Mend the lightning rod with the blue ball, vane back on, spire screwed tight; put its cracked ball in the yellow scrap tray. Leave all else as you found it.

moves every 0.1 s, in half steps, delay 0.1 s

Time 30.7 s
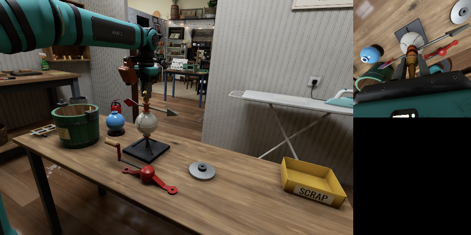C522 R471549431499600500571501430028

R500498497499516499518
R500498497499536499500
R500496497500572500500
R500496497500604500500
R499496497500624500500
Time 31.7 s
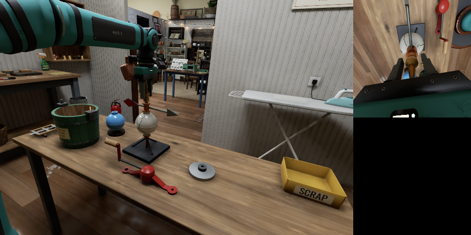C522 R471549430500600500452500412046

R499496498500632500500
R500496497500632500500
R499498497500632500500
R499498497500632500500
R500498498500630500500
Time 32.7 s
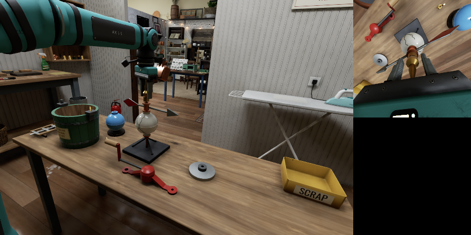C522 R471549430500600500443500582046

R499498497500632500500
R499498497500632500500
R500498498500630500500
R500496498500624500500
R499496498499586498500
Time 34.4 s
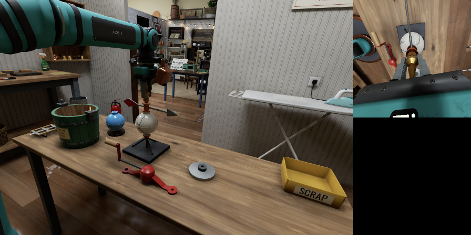C522 R471549431500600500532500595028

R498498496500368500500
R498498496500368500500
R497498495500366500500
R498498495500368500500
R499498494500368500500
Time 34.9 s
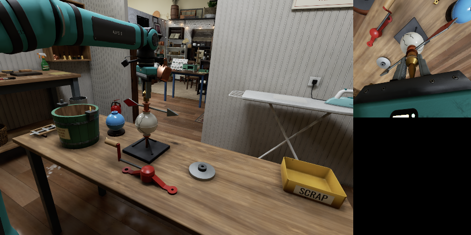C522 R471549431500600500436500577028

R498498494500368500500
R499498494500368500500
R498498494500368500500
R500498494500368500500
R499498494500368500500
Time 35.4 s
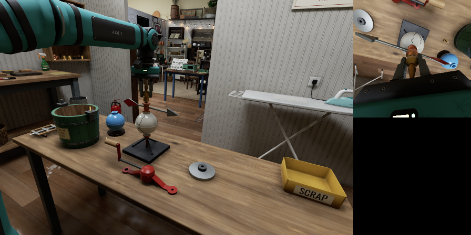C522 R471549431500600500401500486028

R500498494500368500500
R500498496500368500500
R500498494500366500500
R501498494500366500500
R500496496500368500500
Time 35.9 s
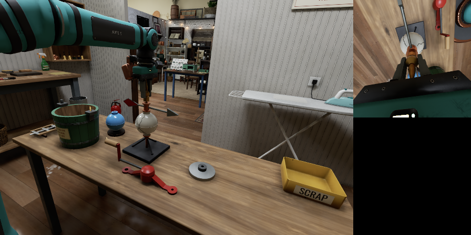C522 R471549431500600500460500408028

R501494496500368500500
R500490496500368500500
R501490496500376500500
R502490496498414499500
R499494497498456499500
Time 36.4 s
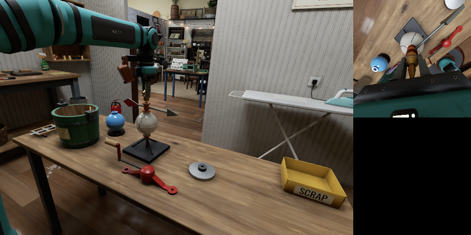C522 R471548430499600500556501417029

hold
hold
hold
R500484497
R501468496500504500500
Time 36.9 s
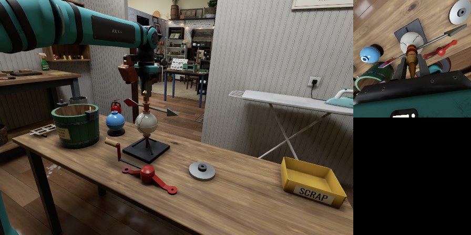C522 R471547430500600500571500430028

R511446486500516500500
R521436473500534500500
R536448454501556499500
R548472441501574498500
R555496431500584500500
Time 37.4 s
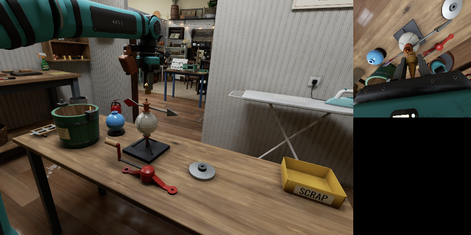C522 R474538427500600500557500418028

R558508429500588500500
R558516430500590500500
R558520431500590498500
R557522430500588500500
R557524430500588500500
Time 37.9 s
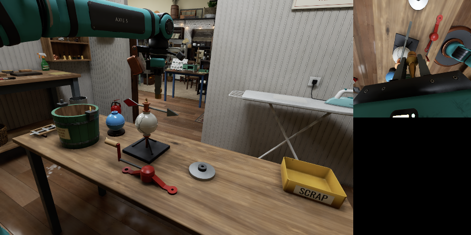C522 R487540412500600500493500400028

R557528429500588500500
R556530431499590498500
R556530430499590498500
R556530431499590498500
R557532429499588499500
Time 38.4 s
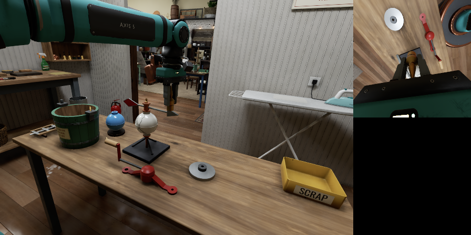C522 R500547397500600500431500427028

R558532431498588499500
R557536431500588500500
R556540433501588498500
R555544432501588498500
R557550432498588498500
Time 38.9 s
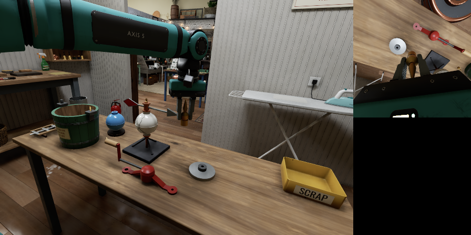C522 R513555382499600500401499488028

R557556431498588500500
R556566432498588500500
R555576433499588498500
R552588436499584498500
R548600441499576498500
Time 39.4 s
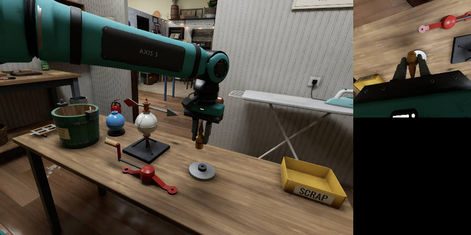C522 R526569367499600500416499554028

R543610448499568498500
R534618458499554499500
R524620468498542499500
R516612479501526498500
R508598489501514498500
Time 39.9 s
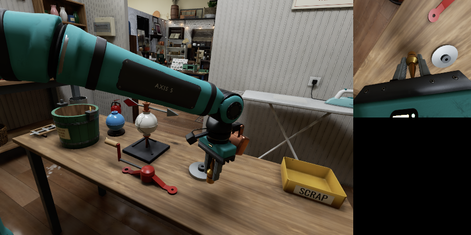C522 R535594356499600500452500588028

R503574495501506498500
R498550499
R498534499
R498526499
R498516499
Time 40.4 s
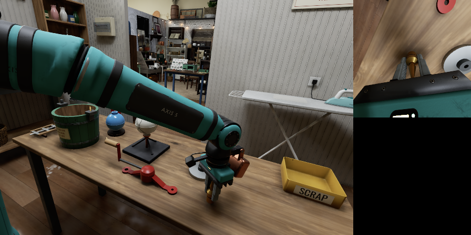C522 R537610354500600500458500591028

hold
hold
R497500501500500500515
hold
hold
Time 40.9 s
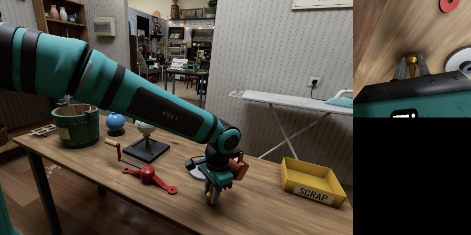C522 R536612354500600500458500591038

hold
R498494499500500500522
R498484499
R498470499
R498442499
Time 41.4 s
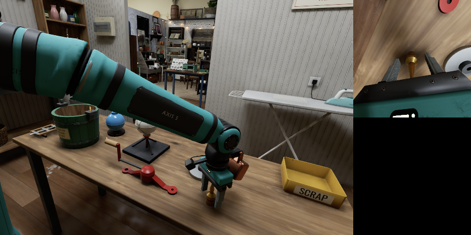C522 R536611354500600500458500591065

R498416499
R497396503
R490386508501498498500
R472392527504492491500
R452402546507486486500
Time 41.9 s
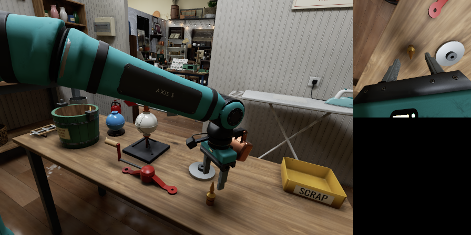C522 R536592355501600501457500590065

R434414563510480480500
R425426572514476478500
R421436577515476477500
R419442579516476477500
R416446583518474476500
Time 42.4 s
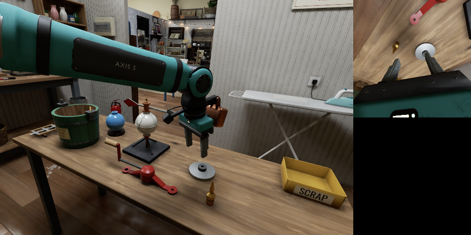C522 R521574370516598510443500582065

R415448584521474478500
R411450585522474479500
R412452585522474480500
R410454586523474481500
R411454587525472480500
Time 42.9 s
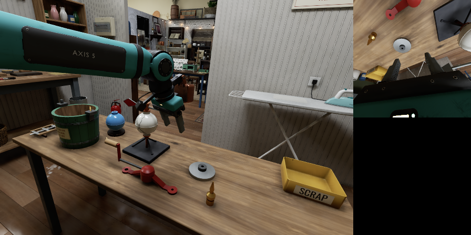C522 R502563389528592529428501570065

R409452587526472481500
R410452588527472482500
R408452587526474485500
R409454585527474486500
R413454582526474485500
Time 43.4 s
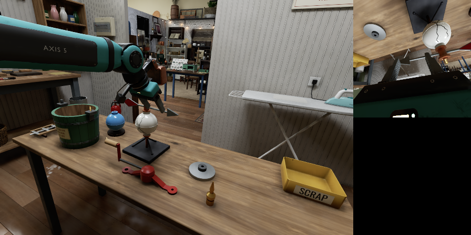C522 R482553408533580551416500554065

R421460574523476488500
R438468557518482492500
R457478540513488495500
R476488520
hold
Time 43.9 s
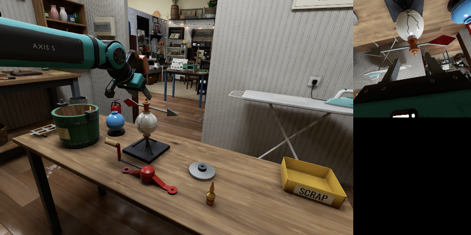C522 R468546422530569566409500542065

hold
hold
R502504505
R507514515
R511528530
R515540539
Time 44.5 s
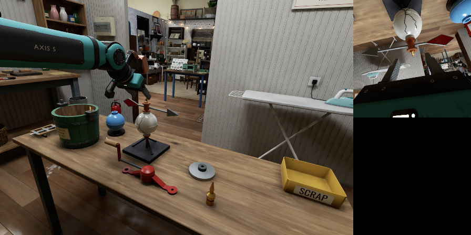C522 R468547423530569566409500541065

R515540539
R512532532
R509522525502500499500
R506516517
R504510509
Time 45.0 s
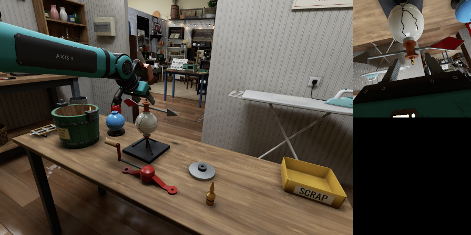C522 R471555431530569567409500541065

hold
hold
R499498498500500500460
R499498498500500500460
R499498498500500500460
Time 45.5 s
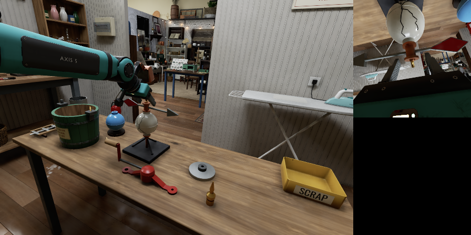C522 R472556433530568567409500541064

R499498498500500500460
R499498498500500500490
R499498498500500500490
R499498498500500500490
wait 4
R499484498
R499468498
R499442498
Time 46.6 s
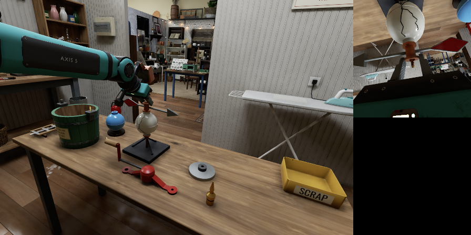C522 R472556433530568567409500541035

R499420498
R499404498
R508404499
R540436506
R575478517502502499500
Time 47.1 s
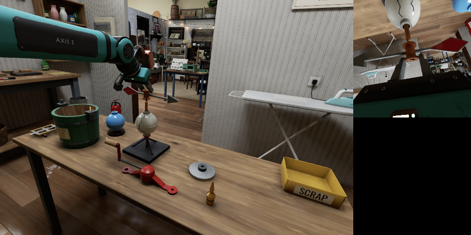C522 R472540433530569567409500541035

R597526522
R602556522499504498500
R599572519499504498500
R596580518
R594584518502504499500
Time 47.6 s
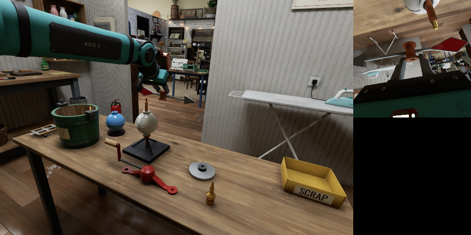C522 R492544438531569566409500542035

R594584518502504499500
R593584518500504500500
R591584518499504498500
R588588517
R584592517500504500500
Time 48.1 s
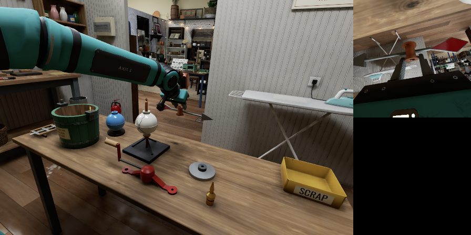C522 R513564442532568565410500544035

R579596514
R572602513500504500500
R562608511
R550610510
R536602504
